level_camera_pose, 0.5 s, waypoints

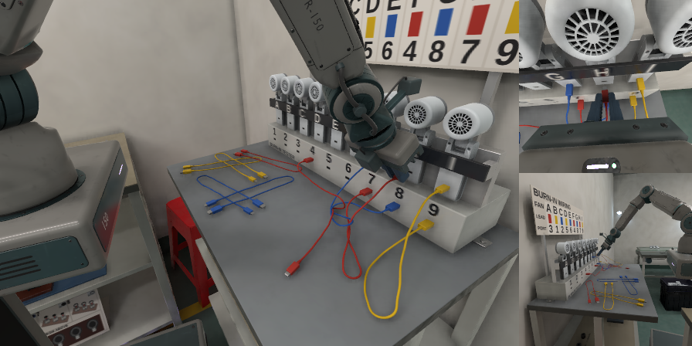R 248 252 446, 56 77 30, 48 0 -88, 11. Camera 1173, -3 46 88, 100 7 0
R562563362556577530548500412011

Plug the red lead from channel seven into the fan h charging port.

R565563363556577530548500412000
